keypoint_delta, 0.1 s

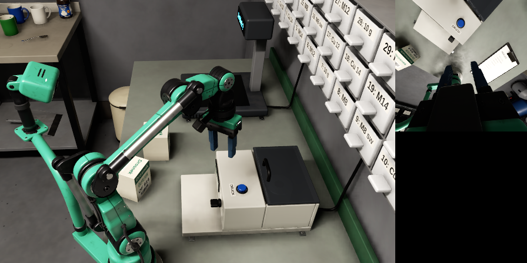R 59 534 590, 7 100 -2, 82 -6 -57, 36. Camera 847, 0 64 77, 100 0 0

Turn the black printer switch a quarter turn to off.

R474539513522501486514495506
